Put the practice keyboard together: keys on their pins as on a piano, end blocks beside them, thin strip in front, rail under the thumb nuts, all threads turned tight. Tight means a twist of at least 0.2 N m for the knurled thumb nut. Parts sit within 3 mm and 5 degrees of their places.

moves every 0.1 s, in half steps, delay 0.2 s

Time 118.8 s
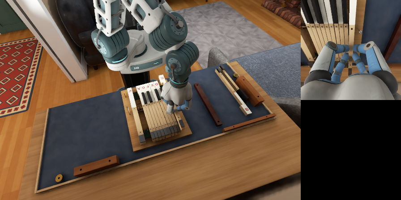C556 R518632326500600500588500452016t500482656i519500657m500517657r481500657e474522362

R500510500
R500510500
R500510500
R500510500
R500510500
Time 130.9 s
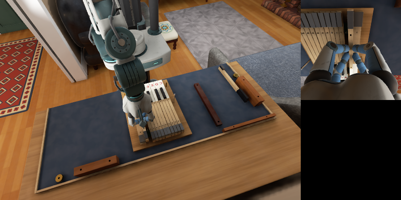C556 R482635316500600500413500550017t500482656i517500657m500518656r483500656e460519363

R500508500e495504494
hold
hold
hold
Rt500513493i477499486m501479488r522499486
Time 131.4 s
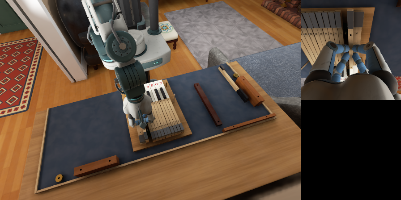C556 R481637316500600500413500550017t500482656i517500657m500518656r483500656e460520361

R498502501t500505498i491500496m500492496r509500496
Rt500499500i501500500m500501500r499500500
Rt500497500i503500500m500503500r497500500
R500500500t500495500i505500500m500504500r495500500
Rt500494500i507500500m500506500r493500500
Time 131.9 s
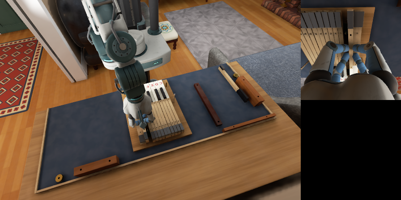C556 R482637316500600500413500550020t500481657i519500657m500520657r481500657e460520361

Rt500493500i507500500m500507500r493500500
Rt500497500i504500500m500504500r496500500
hold
hold
R500486500
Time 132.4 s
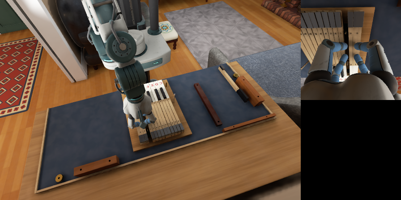C556 R482637316500600500413500550035t500473657i527500657m500527657r473500657e460520361

R503470503500498500500t500500501m500499501
R515456508500488500500
R530450517502476499500t500503500i497500500m500497500r503500500
R552462530502460499500t500505498i492500497m500493497r507500498
R569480541500446500500t500502500i498500500m500498500r502500501
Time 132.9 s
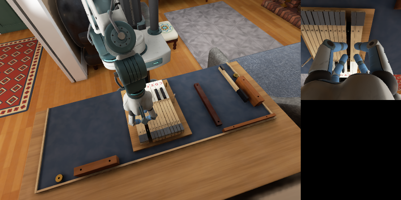C556 R483630317500600500411500545034t500473658i527500657m500526658r473500657e458519365

R584490549500436500500t500505498i493500497m500492497r506500497
R590492550500430500500t500498501i502500501m500502501r498500501
R590492552500430500500t500499501m500502501
R590492552500430500500i503500502r497500502
R590492552501430502500
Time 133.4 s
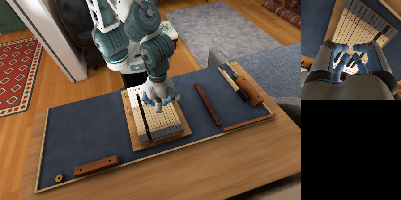C556 R503625328500600499400500493024t500478656i521500656m500521656r478500656e462517371

R590494552503430500500
R591500551502430499500
R590504552502428499500
R590508552500430500500
R590510552500430500500
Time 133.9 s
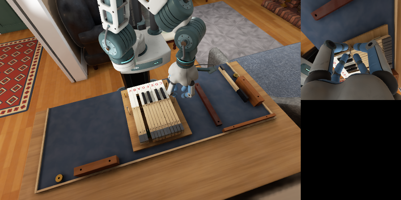C556 R526624342500600500424500435028t500476658i524500657m500524657r476500658e473518370

R590512550500430497500
R590510550500430497500
R590510552500430500500
R590510552500430500500
R590512552502430499500e569524510
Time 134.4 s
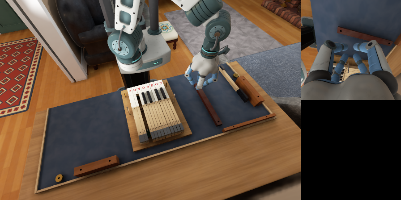C556 R550627355500600500478500402028t500476658i524500657m500524657r476500658e491520370

R588510551502430499500
R588510551499430498500
R590510552499430498500
R590512552502430499500
R587510549502432499500
